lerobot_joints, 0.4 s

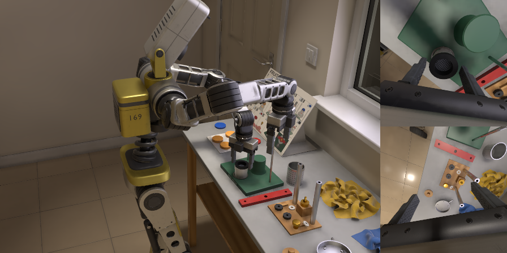R joints -16 125 19 113 -59 77 -95, 370 -335 321, 0 1 -100, 81 58 0, 110. L joints 75 -1 -99 86 -104 81 125, 359 -84 82, 0 0 -100, 58 -81 0, 70. Torso joints 466. Base. Camera -287 -1438 1074, 26 84 -48, 95 -30 -1
{"right_j1.pos": -16.2, "right_j2.pos": 124.6, "right_j3.pos": 19.1, "right_j4.pos": 112.9, "right_j5.pos": -58.9, "right_j6.pos": 77.3, "right_j7.pos": -95.4, "right_grip.pos": 100, "left_j1.pos": 75.3, "left_j2.pos": -0.6, "left_j3.pos": -98.8, "left_j4.pos": 86.5, "left_j5.pos": -104.3, "left_j6.pos": 80.8, "left_j7.pos": 124.9, "left_grip.pos": 64, "t1.pos": 466.0, "forward.pos": 0.0, "left.pos": 0.0, "turn_left.pos": 0.0}

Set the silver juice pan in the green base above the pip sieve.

{"right_j1.pos": -16.2, "right_j2.pos": 124.6, "right_j3.pos": 19.1, "right_j4.pos": 112.9, "right_j5.pos": -58.9, "right_j6.pos": 77.3, "right_j7.pos": -95.4, "right_grip.pos": 100, "left_j1.pos": 81.6, "left_j2.pos": 1.4, "left_j3.pos": -93.2, "left_j4.pos": 92.0, "left_j5.pos": -98.6, "left_j6.pos": 87.0, "left_j7.pos": 126.5, "left_grip.pos": 64, "t1.pos": 466.1, "forward.pos": 0.0, "left.pos": 0.0, "turn_left.pos": 0.0}
